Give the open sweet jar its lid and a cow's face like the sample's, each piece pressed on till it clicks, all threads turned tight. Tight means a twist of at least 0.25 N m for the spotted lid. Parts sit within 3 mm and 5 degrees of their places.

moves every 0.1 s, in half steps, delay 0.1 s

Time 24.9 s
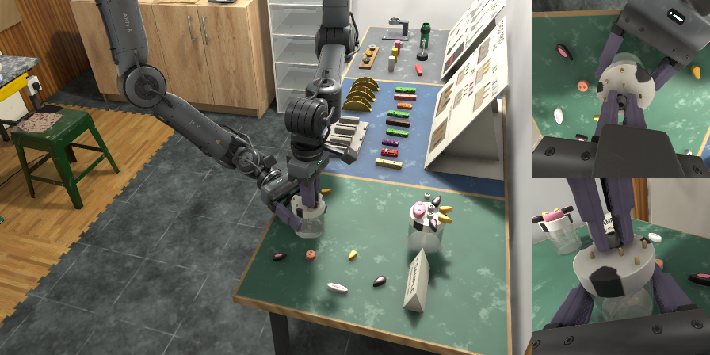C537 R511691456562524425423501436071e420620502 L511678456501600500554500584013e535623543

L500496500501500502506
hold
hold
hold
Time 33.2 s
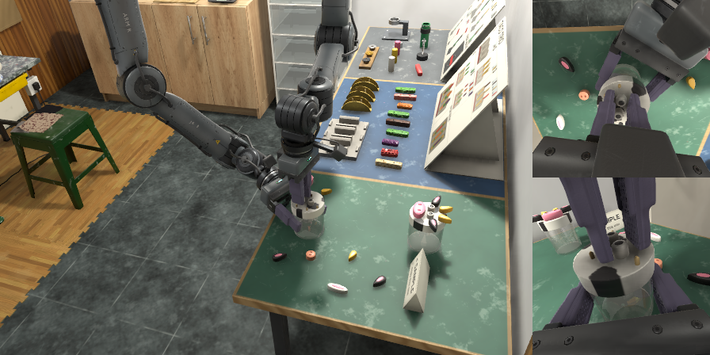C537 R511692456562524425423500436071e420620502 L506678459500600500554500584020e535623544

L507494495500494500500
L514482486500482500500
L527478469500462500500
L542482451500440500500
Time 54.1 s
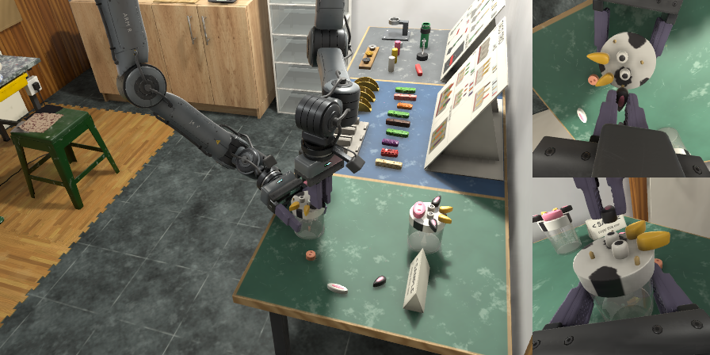C537 R511692456562524425423500436071e420620502 L516674450500600500579500561015e529622536

L500514500
L500516500
L500516500
L500522500498500501500
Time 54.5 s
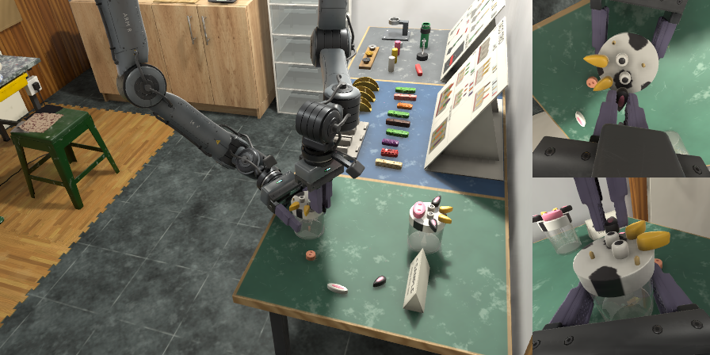C537 R511692456562524425423500437071e420620502 L516678450500600501579500561015e531622536

L500526500
L499528503
L497524503
L498510505
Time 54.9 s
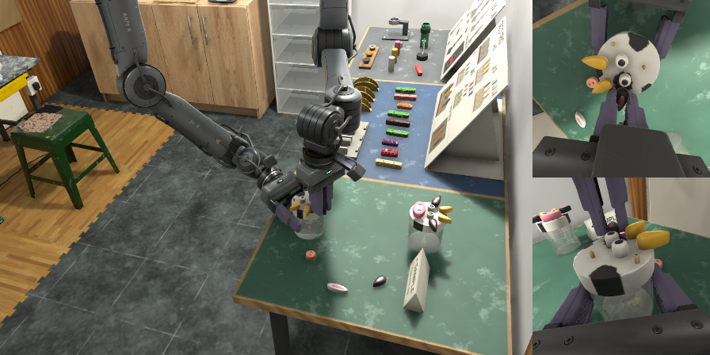C537 R511692456561525425422501437071e419620502 L516679449500600500579500561015e532622535

L498496505
L499492503
hold
R499502498501500502505 L499494498
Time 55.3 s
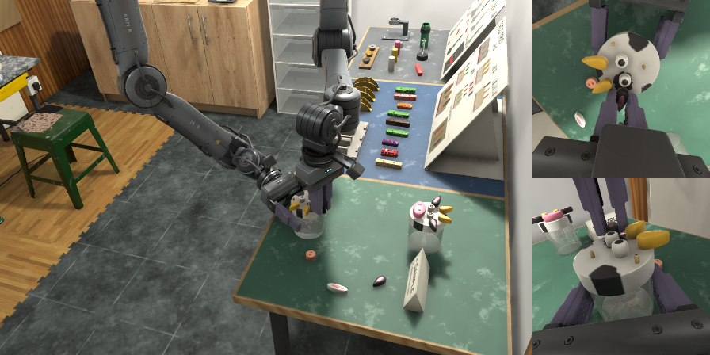C537 R511692457562523425423501437071e420620502 L516678450500600500579500561015e532623536

hold
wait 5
L500496500502500499510
L500496500502500499504
hold
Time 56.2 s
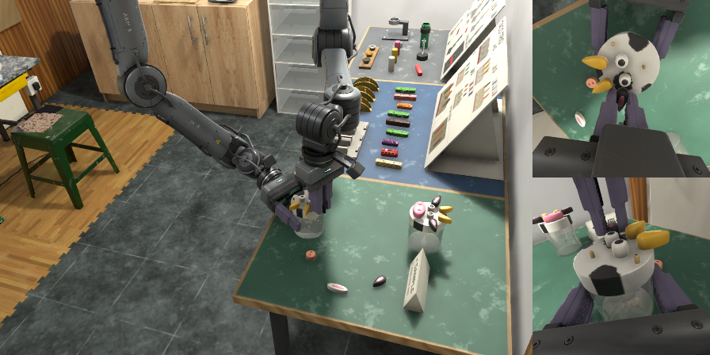C537 R511691456562523425423501437071e420620502 L516678450500600500579500561015e532623536

hold
hold
hold
L504496494500492500500
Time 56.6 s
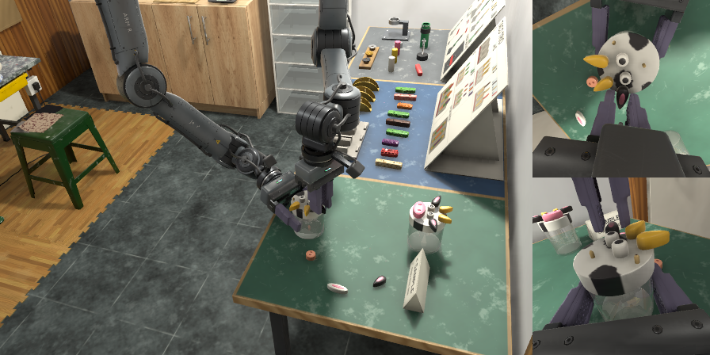C537 R511692456562524425423500437071e420620502 L516677450500600500579500561019e531622536

L511484483500480500500
L524484466500462500500
L536498445500438500500
L546514431500422500500
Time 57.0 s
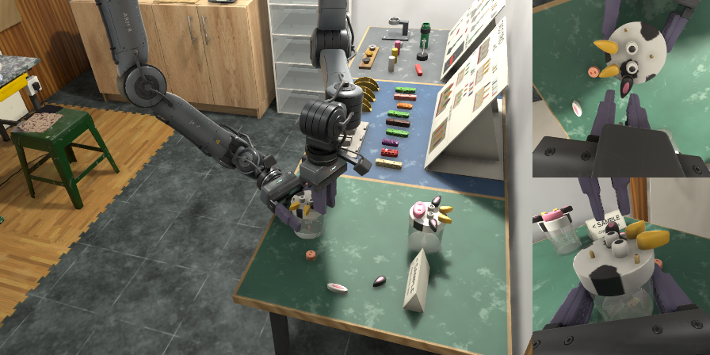C537 R511692456562524425423500437071e420620502 L518675446500600500568500573019e531622533

L547526428500418500500
L546534431500416500500
L546536431498416501500
L544536432497418499500
